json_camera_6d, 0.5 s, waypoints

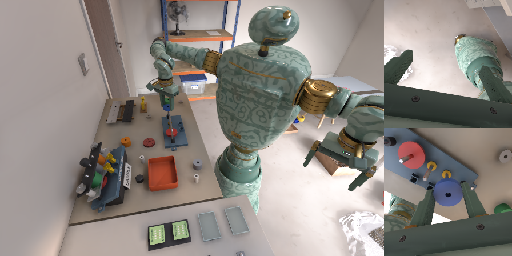R -122 -109 914, -3 77 64, -83 -37 41, 44. L 401 135 542, -2 77 63, -73 -44 52, 110. Base. Camera 1528, 2 -77 -63
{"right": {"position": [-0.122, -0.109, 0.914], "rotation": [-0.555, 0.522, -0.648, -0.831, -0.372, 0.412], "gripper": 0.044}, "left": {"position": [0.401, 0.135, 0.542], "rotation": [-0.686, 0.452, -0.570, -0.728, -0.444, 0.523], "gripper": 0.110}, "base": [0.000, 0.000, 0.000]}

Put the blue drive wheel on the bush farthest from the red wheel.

{"right": {"position": [-0.113, -0.101, 0.924], "rotation": [-0.555, 0.528, -0.643, -0.832, -0.368, 0.415], "gripper": 0.038}, "left": {"position": [0.401, 0.135, 0.542], "rotation": [-0.686, 0.452, -0.571, -0.728, -0.444, 0.523], "gripper": 0.110}, "base": [0.000, 0.000, 0.000]}
